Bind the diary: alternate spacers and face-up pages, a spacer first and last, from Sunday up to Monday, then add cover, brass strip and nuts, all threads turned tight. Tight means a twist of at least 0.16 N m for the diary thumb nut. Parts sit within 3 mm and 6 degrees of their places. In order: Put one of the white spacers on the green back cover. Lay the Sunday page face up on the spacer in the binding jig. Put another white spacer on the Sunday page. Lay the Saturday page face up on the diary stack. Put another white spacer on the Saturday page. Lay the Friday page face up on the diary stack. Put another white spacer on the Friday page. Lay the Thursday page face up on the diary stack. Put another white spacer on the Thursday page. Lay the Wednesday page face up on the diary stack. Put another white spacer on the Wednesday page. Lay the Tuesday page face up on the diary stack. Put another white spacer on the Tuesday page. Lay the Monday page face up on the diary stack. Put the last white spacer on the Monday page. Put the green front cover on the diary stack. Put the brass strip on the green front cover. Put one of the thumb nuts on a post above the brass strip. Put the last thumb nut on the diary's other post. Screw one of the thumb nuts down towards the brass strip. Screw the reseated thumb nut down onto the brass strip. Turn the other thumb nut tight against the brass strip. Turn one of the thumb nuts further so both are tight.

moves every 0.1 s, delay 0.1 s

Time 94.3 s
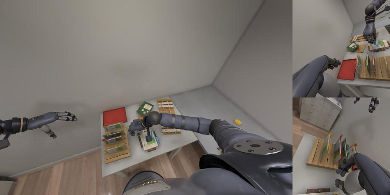C547 R483659316496600498401496516012t515533624i524560625m506560625r490540566l479539559e588609301 L393622309523597508436521426096t515512623i521394624m504394625r487393622l472396602e366568212

R474485503501525501500
R474487503501526501500
R472490503501526500500
R471493503501525500500e456518488
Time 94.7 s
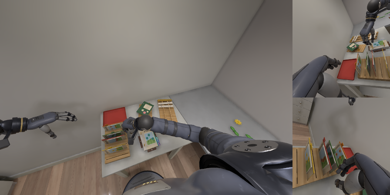C547 R472652317494600501414495552012t515533624i524560625m506560625r490540566l479539560e576619296 L393622309523597508436521426096t515512623i521394624m504394625r487393622l472396602e366568212

R469497503501524500500
R468499504502525500500
R468500504502525500500
R468500503501525500500
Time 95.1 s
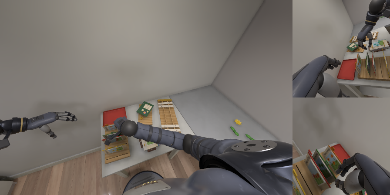C547 R459651319495600504439494579012t515533624i524560625m506560625r490540566l479539560e556626289 L393622309523597508436521426096t515512623i521394624m504394625r487393622l472396602e366568212

R468500503501524499500e450498491
R471501503501521499500e456491503
R480506503502515500500e473489510
R490511502501509500500e488492510
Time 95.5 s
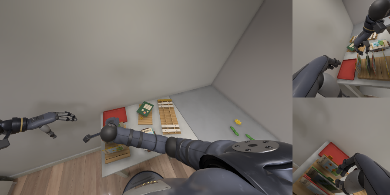C547 R446651321498600506468493595012t515533624i524560625m506560625r490540566l479539560e536625286 L393622309523597508436521426096t515512623i521394624m504394625r487393622l472396602e366568212

R497508501e496496506
Re499499502
hold
hold
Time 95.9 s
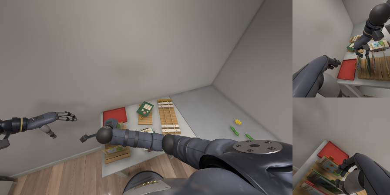C547 R444654321498600507473493596012t515533624i524560625m506560625r490540566l479539560e532623289 L393622309523597508436521426096t515512623i521394624m504394625r487393622l472396602e366568212

R500503497502500501500e503500502
R502506494504500501500e507500503
R503510493506500502500e509500504
R503513492506500502500e509502501
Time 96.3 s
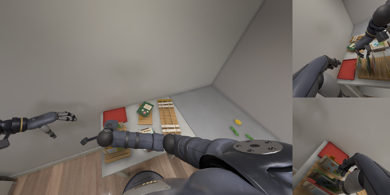C547 R445656319497599511473489596012t515533624i524560625m506560625r490540566l479539560e533623289 L393622309523597508436521426096t515512623i521394624m504394625r487393622l472396602e366569212

R502516495
R501517499
R500516501500500500500
R500514502
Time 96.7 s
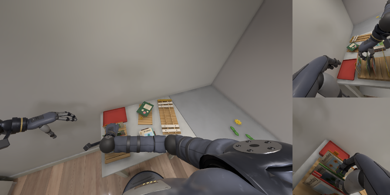C547 R445662318496599515473484595012t515533624i524560625m506560625r490540566l479539560e535624289 L393622309523597508436521426096t515512623i521394624m504394625r487393622l472396602e366568212

R500508501
hold
hold
Rt500504500i500496500m500496500
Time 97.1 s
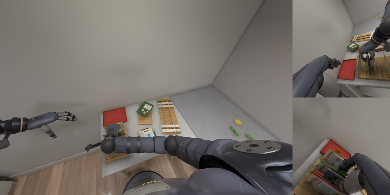C547 R445665318496599515473484595012t515533624i524560625m506560625r490540566l479539560e535625288 L393622309523597508436521426096t515512623i521394624m504394625r487393622l472396602e366568212

Rt500505500i500495500
Rt500505500i500495500m500495500
Rt500505500i500495500m500495500
Rt500499500i500499500m500495500
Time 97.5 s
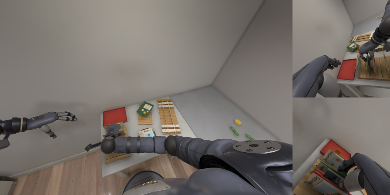C547 R445665318496599515473484595004t515537625i524556626m506556625r490540566l479539560e536625288 L393622309523597508436521426096t515512623i521394624m504394625r487393622l472396602e366568212

Rt500505498i499498499m500499499
Rt501514495i498495498m499496497r500500497l500501498
Rt502521492i498491497m499494496l501500497
Rt502520492i498490496m499492496r500500497l501500497
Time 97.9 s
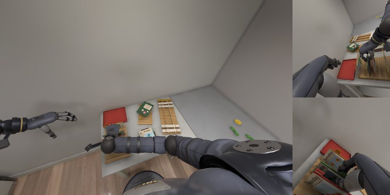C547 R445665318496599515473484595001t515538624i523555626m506555625r490540565l479539558e535625288 L393622309523597508436521426096t515512623i521394624m504394625r487393622l472396602e366568212

Rm499491495r500500497l501500497
Rr500500497
Ri498490496r500500497l500500498
Rr500500497l500500498
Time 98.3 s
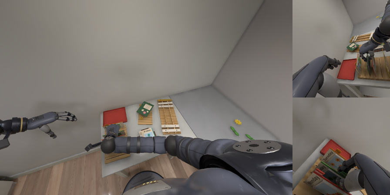C547 R445665318496599515473484595001t515539624i523554625m505555625r490540561l479539555e535625288 L393622309523597508436521426096t515512623i521394624m504394625r487393622l472396602e366568212

R501498500
R501491499r500501498l500501498
R502480499
R507467499500499502500e507497508
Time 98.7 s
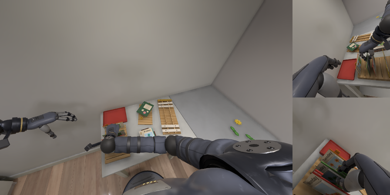C547 R445663318495599515473484595001t515539624i523554625m505555625r491541558l479540553e536625288 L393622309523597508436521426096t515512623i521394624m504394625r487393622l472396602e366568212

R513457500499499504500r499501499l500501499e514497512
R520451501498499507500e520498512
R526450502498500508500e523498511
R530456503496503509500r500501499l500501499
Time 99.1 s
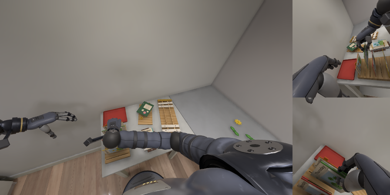C547 R452644318488598514473483595000t515539624i523554625m505555625r490542557l478541552e541624292 L393622309523597508436521426096t515512623i521394624m504394625r487393622l472396602e366568212

R532464503494508510500
R531480502493514510500
R529494502493518509500
R528503502492520509500
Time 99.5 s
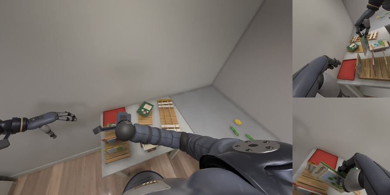C547 R464631319475596508490489599000t515539624i523554625m505555625r490542556l478542551e550625292 L393622309523597508436521426096t515512623i521394624m504394625r487393622l472396602e366568212

R528506502491521509500e514509481
R527508502490520509500e513508482
R526509502489519508500e512507480
R526511502487518508500e511506479
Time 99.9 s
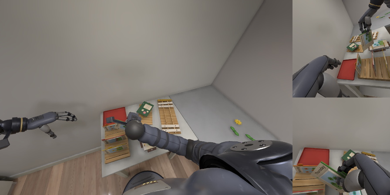C547 R476634320464593504520503598000t515539624i523554625m505555625r490542556l478542551e557629284 L393622309523597508436521426096t515512623i521394624m504394625r487393622l472396602e366568212

R525511502486518508500
R524512502485517507500
R523512502485516507500
R523513502484515508500
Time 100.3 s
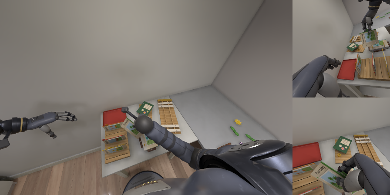C547 R486639320453588495542527586000t515539624i523554625m505555625r490542556l478542551e561631275 L393622309523597508436521426096t515512623i521394624m504394625r487393622l472396602e366568212

R523514502483514508500e513501489
R523514502483513509500e519498495
R524515503483512509500e516499491
R523516503482511511500e511501483
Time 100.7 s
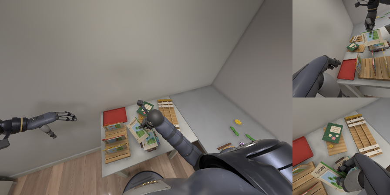C547 R495644321440579485553553566000t515539624i523554625m505555625r490542556l478542551e567632269 L393622309523597508436521426096t515512623i521394624m504394625r487393622l472396602e366568212

R522518502482510512500
R521519501483508513500
R521520501483506514500
R520521502484505516500
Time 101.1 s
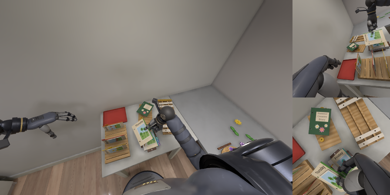C547 R504651321424561476548577542000t515539624i523554625m505555625r490542556l478542551e571632261 L393622309523597508436521426096t515512623i521394624m504394625r487393622l472396602e366568212

R519522502484504517500
R519522502485503517500
R518521502485502517500
R516521501486502517500t501519493i498489496m500492496r500501500
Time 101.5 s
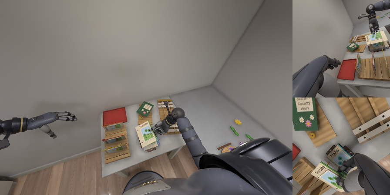C547 R512660322411533469528594519000t515539624i523554625m505555625r490542556l478542551e573632256 L393622309523597508436521426096t515512623i521394624m504394625r487393622l472396602e366568212

R514521501488502515500
R509520500492502510500
R504518500496501504500
R501511500
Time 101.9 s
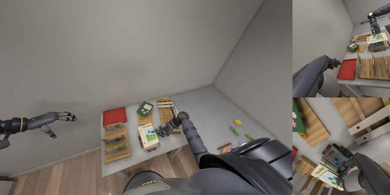C547 R516667322406510468510599504000t514539624i524553625m506555625r490543556l478542551e573632256 L393622309523597508436521426096t515512623i521394624m504394625r487393622l472396602e366568212

hold
hold
hold
R500503500498501500500
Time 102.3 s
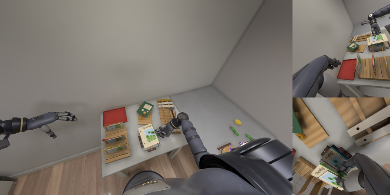C547 R516669322406510468510599503000t514539624i524553625m506555625r490543556l478542551e573632257 L393622309523597508436521426096t515512623i521394624m504394625r487393622l472396602e366568212

R500507500496502499500
R500508500496502499500
R500508500497501499500
hold
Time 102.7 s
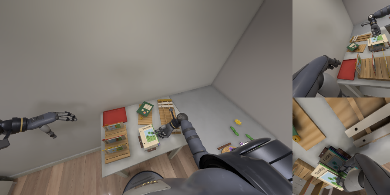C547 R516672322405510470511599498000t514539624i524553625m506555625r490543556l478542551e572632257 L393622309523597508436521426096t515512623i521394624m504394625r487393622l472396602e366568212

hold
R500500500
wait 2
R500502500
R500504500
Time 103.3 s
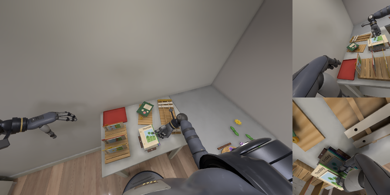C547 R516673322405510470511599498000t514539624i524553625m506555625r490543556l478542551e572632258 L393622309523597508436521426096t515512623i521394624m504394625r487393622l472396602e366568212

R500505500
R500505500
hold
R500501500
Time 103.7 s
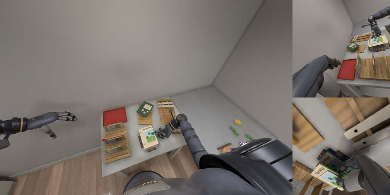C547 R516675322405510470511599498000t514539624i524553625m506555625r490543556l478542551e572632258 L393622309523597508436521426096t515512623i521394624m504394625r487393622l472396602e366568212

hold
hold
R500504500501500497500t502516494i498491496m500494497
R500507500502500494500t502513495i498493497m500495498
R500507499503500491500t502512496m500495498
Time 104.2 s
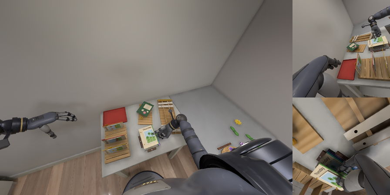C547 R516676322406513470514599499001t514538624i524553625m506555625r490543556l478542551e572632258 L393622309523597508436521426096t515512623i521394624m504394625r487393622l472396602e366568212

R499504499504500488500t501508497i499495498m500497498
R498501499505500486500t500503499i500498499m500499499
R499500499506499485500t500499500i500501500m500501500
R499499500507498484500t500498500i500502500m500502500
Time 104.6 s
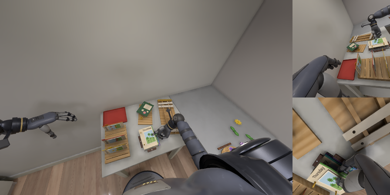C547 R516678322410532471532595505003t514537624i524554625m506556625r490543556l478542551e572632257 L393622309523597508436521426096t515512623i521394624m504394625r487393622l472396602e366568212

R499498500507498484500t500497500i500503500m500503500
R499497500507499486500t500497500i500504500m500504500
R500498500506499488500i500505500m500502500r500500501l500500501
R504500501505499490500t501499500m500501500r500498503l500498504
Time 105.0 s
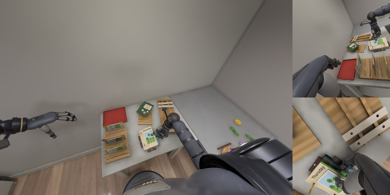C547 R516679322420554474551584515010t514534624i524558625m506560625r490543556l478542551e573632256 L393622309523597508436521426096t515512623i521394624m504394625r487393622l472396602e366568212

R508501503503499492500l500499503
R510502503502499493500r500498506l500499504
R510502504502499494500r500499505l500500503
R506501502r500500504l501498504
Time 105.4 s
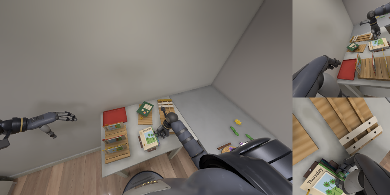C547 R520679323427564475561577520012t515534624i524561625m506560625r490540562l478541555e574632257 L393622309523597508436521426096t515512623i521394624m504394625r487393622l472396602e366568212

R502500501501500499500r500500502
Rr500500502l501499503
Rr500500502
R501500500
R508499502
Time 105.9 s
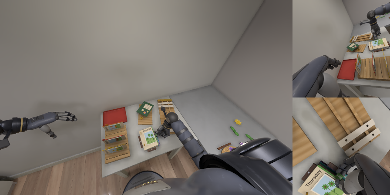C547 R521680324429566476562575521012t515534624i524561625m506560625r490540566l479539560e575632257 L393622309523597508436521426096t515512623i521394624m504394625r487393622l472396602e366568212

R515497505500499500500t500495500i500504500m500505500
R520489508502496498500t500492500i500508500m500508500
R522481510504492495500t500493500m500507500
R518480511507485491500
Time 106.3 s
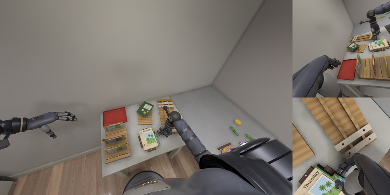C547 R526678326430567475563574523020t515529624i524565625m506565625r490540566l479539560e579630259 L393622309523597508436521426096t515512623i521394624m504394625r487393622l472396602e366568212

R513485510509480488500
R509488510510479486500
R508489509510478486500
R509490509511478488500
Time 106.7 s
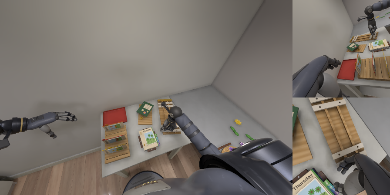C547 R533671330450580468564559548028t515526624i524569625m506568625r490540566l479539560e586627266 L393622309523597508436521426096t515512623i521394624m504394625r487393622l472396602e366568212

R510492509511478489500
R511494510512478490500
R512497510513478491500
R513501510513477492500e526483502
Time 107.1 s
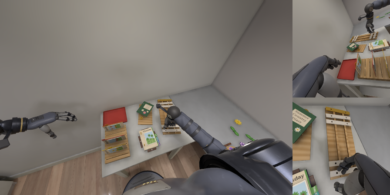C547 R538668334475592470552538576028t515526624i524569625m506568625r490540566l479539560e593622271 L393622309523597508436521426096t515512623i521394624m504394625r487393622l472396602e366568212

R514503511514477494500
R515505511514477496500
R516507510514477496500
R516511510513479496500
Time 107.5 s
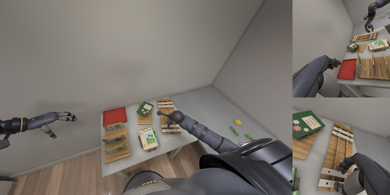C547 R545670340493599484525517595028t515526624i524569625m506568625r490540566l479539560e604615270 L393622309523597508436521426096t515512623i521394624m504394625r487393622l472396602e366568212

R513516509512482497500
R507519506507489498500
R503519502503496500500
R500512500
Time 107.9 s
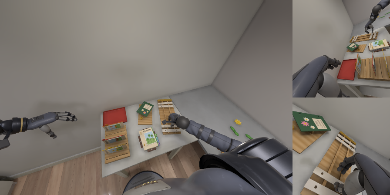C547 R550676344500600499500501600028t515526624i524569625m506568625r490540566l479539560e611610268 L393622309523597508436521426096t515512623i521394624m504394625r487393622l472396602e366569212

R500505499500500500500
R500500500
hold
hold
hold
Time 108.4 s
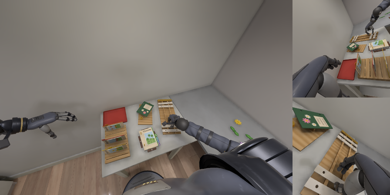C547 R551679344500600500499500600028t515526624i524569625m506568625r490540566l479539560e610611267 L393622309523597508436521426096t515512623i521394624m504394625r487393622l472396602e366568212

R500505500
R500510500
R500511500
R500510500
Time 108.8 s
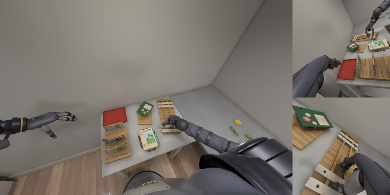C547 R551682344500600500499500600028t515526624i524569625m506568625r490540566l479539560e609611267 L393622309523597508436521426096t515512623i521394624m504394625r487393622l472396602e366568212

R500509500
R500507500
R500504501
hold
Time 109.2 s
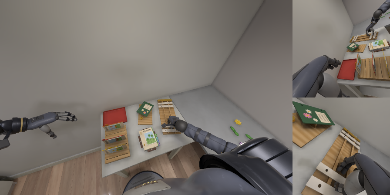C547 R551685344500600500499500600028t515526624i524569625m506568625r490540566l479539560e608613266 L393622309523597508436521426096t515512623i521394624m504394625r487393622l472396602e366568212

hold
Rt500505500i500496500m500496500
Rt500506500i500490500m500490500
Ri500495500m500495500
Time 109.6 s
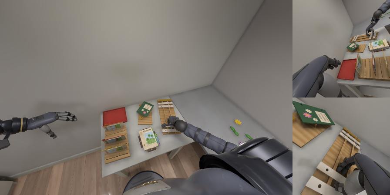C547 R551685344500600500499500600023t515528624i524566625m506566625r490540566l479539560e607613266 L393622309523597508436521426096t515512623i521394624m504394625r487393622l472396602e366568212

Rt501500500i500494500m500498500
Rt501505499i499499499m500499499r500500499l500500499
Rt501507498i499498499m500498499r500500497l500500497
hold
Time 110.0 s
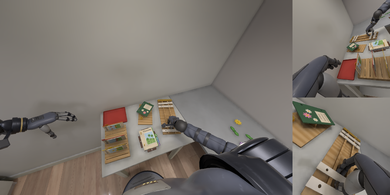C547 R551685344500600500499500600019t515529625i524562626m506563625r490540566l479539559e607613266 L393622309523597508436521426096t515512623i521394624m504394625r487393622l472396602e366568212

Rt500507498i500497499m500497499r500500497l501500497
Ri500496499r500500497
Rt500506499r500500497l500501498
hold
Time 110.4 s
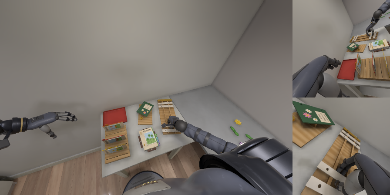C547 R551685344500600500499500600018t515530624i524563625m506563625r490540561l479539556e607613266 L393622309523597508436521426096t515512623i521394624m504394625r487393622l472396602e366568212

R500498500
R500491499500499500500r499501499l500501499
R499482499500498500500
R493477496500493500500e513487508
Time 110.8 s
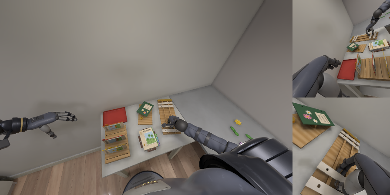C547 R551683344500600500498500600018t515530624i524562625m506563625r490541560l478540554e608612266 L393622309523597508436521426096t515512623i521394624m504394625r487393622l472396602e366568212

R486476492500487500500
R482477491500483500500
R481479491500481500500
R481483490500481500500
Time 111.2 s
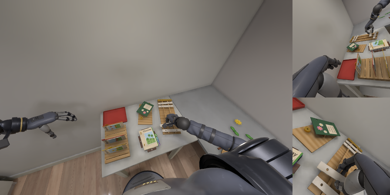C547 R545672341500600500478500598018t515530624i524562625m506563625r490541560l478541554e613606270 L393621309523597508436521426096t515512623i521394624m504394625r487393622l472396602e366568212

R481486489500481500500
R481488490500482501500
R481490490500482501500
R481493490500481500500
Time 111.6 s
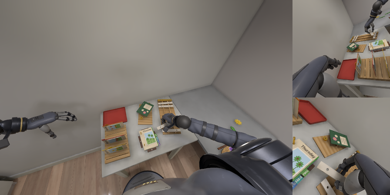C547 R536666337500600501453500588018t515530624i524562625m506563625r490541560l478541554e616601275 L393621309523597508436521426096t515512623i521394624m504394625r487393622l472396602e366568212

R481495490499481500500
R481497490499482500500
R481499490500482501500
R481500490500481501500
